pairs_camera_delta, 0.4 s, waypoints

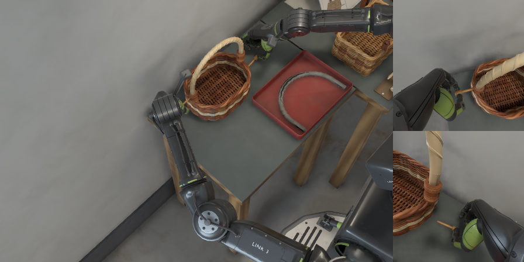R 190 -251 1607, -12 60 79, -74 -58 33, 13, tips 18 27 107, 18 67 108, 6 43 74, -10 40 66, -21 39 60. L -45 -67 1438, 50 22 84, 73 41 -54, 2, tips 19 -34 106, 19 -57 108, 6 -45 62, -10 -43 56, -22 -42 51. Camera 2088, -5 -47 -88

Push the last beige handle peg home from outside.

R: position x=+5 y=+5 z=+7 rotation rx=-0.1 ry=-0.2 rz=-0.4 grip=-6 thumb thumb_x=+0 thumb_y=+6 thumb_z=-2 index index_x=+0 index_y=-4 index_z=-2 middle middle_x=+0 middle_y=+0 middle_z=-2 ring ring_x=+0 ring_y=+0 ring_z=-2 little little_x=+0 little_y=+0 little_z=-1 | L: position x=+0 y=+0 z=+0 rotation rx=-0.1 ry=+0.0 rz=+0.1 grip=-2 thumb thumb_x=+1 thumb_y=-5 thumb_z=-2 index index_x=+1 index_y=+4 index_z=-2 middle middle_x=+0 middle_y=+0 middle_z=+0 ring ring_x=+0 ring_y=+1 ring_z=+0 little little_x=+1 little_y=+0 little_z=+0
